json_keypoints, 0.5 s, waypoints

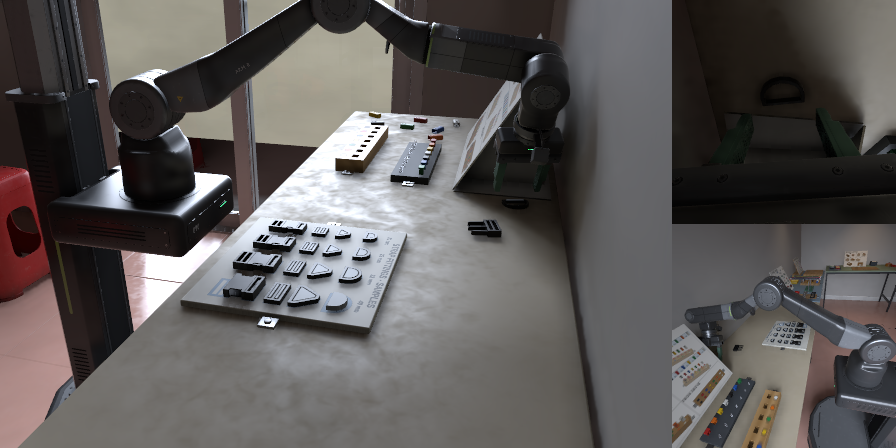R 778 83 42, -9 38 -92, -97 -23 0, 64. Base. Camera 722 -1076 457, -23 88 -41, 97 25 0
{"arm": {"points": [788.6, 37.1, 152.2, 818.8, 92.4, 41.7, 736.8, 73.0, 41.7]}, "base": [0.0, 0.0, 0.000]}

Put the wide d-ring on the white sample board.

{"arm": {"points": [789.3, 37.2, 130.1, 819.0, 92.5, 19.5, 737.3, 71.8, 19.3]}, "base": [0.0, -0.2, 0.000]}
